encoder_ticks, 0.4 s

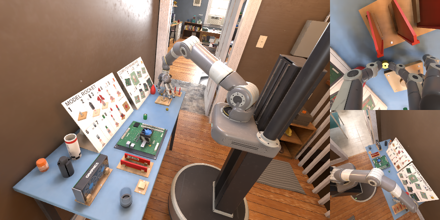R joints 28 64 -29 66 16 76 119, 565 -442 25, 2 15 -99, -91 41 4, 14, tips 0 -19 175, 30 105 171, 0 18 177, -30 106 171. Torso joints 735. Base. Camera 283 764 672, 16 -82 -55, -96 -26 11
2371,2772,1714,2804,2229,2913,3406,14,0,-19,175,30,105,171,0,18,177,-30,106,171,735,0,0,2048

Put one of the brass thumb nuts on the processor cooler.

2365,2737,1702,2808,2204,2952,3400,0,0,-9,171,30,96,176,0,2,171,-30,98,175,735,0,0,2048
